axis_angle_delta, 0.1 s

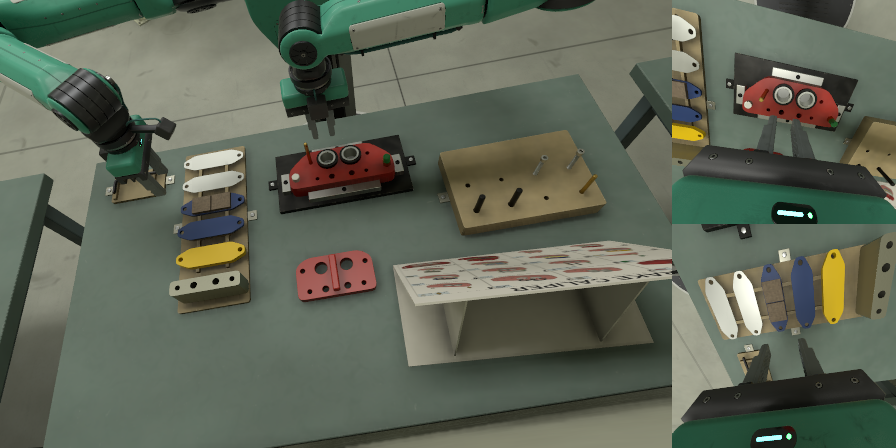R 408 -419 953, 0 0 -100, 99 -12 0, 41. L 408 -85 962, 0 0 -100, 10 100 0, 22. Base. Camera 918 -126 1541, -46 2 -89, 25 96 -11

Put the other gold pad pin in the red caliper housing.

right position: 0.0 0.1 0.0
left position: 2.5 4.9 0.8; rotation: 0.05 0.07 1.00 1.5
base: 0.0 0.0 0.0
